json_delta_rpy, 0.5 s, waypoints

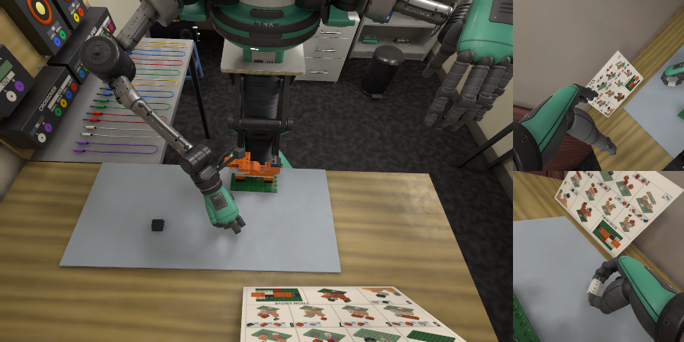R 519 -64 66, -7 18 -98, 90 43 1, 26, tips 16 25 124, 23 67 125, 6 66 125, -10 40 63, -21 40 57. L 458 261 486, 0 0 -100, -97 25 0, 96, tips 15 12 123, 21 -106 124, 4 -106 125, -13 -107 122, -28 -104 102. Base. Camera 773 -18 739, -53 1 -85, -3 100 3

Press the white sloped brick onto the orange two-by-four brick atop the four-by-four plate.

{"right": {"position": {"x": -45.2, "y": 3.7, "z": 54.8}, "rotation": {"roll": -0.2, "pitch": 0.0, "yaw": 20.9}, "grip": 0.12, "thumb": {"thumb_x": 0.8, "thumb_y": 22.3, "thumb_z": -6.8}, "index": {"index_x": -1.1, "index_y": -11.3, "index_z": -3.1}, "middle": {"middle_x": -0.1, "middle_y": -11.1, "middle_z": -4.1}, "ring": {"ring_x": 0.0, "ring_y": 0.1, "ring_z": -4.7}, "little": {"little_x": 0.7, "little_y": 1.0, "little_z": -3.3}}, "base": {"forward": -0.1, "left": 0.1, "turn_left": 0.0}}
